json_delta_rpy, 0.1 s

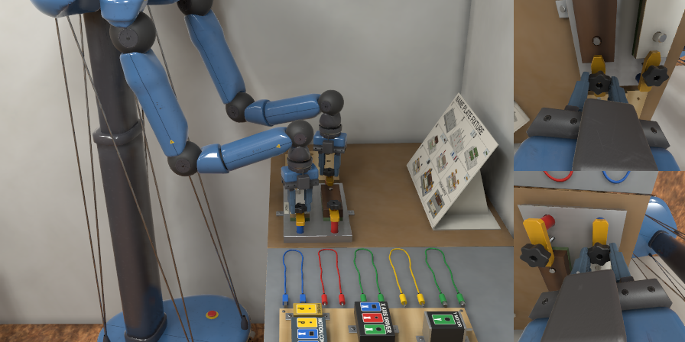R 484 -117 82, 0 0 -100, -89 -46 0, 35. L 528 105 94, 0 0 -100, -100 -1 0, 35. Base. Camera 829 -1653 964, -26 86 -44, 96 28 -3

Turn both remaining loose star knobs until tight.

{"right": {"rotation": {"roll": 0.0, "pitch": 0.0, "yaw": -11.3}, "grip": 0.26}, "left": {"rotation": {"roll": 0.1, "pitch": 0.0, "yaw": -11.3}, "grip": 0.26}}
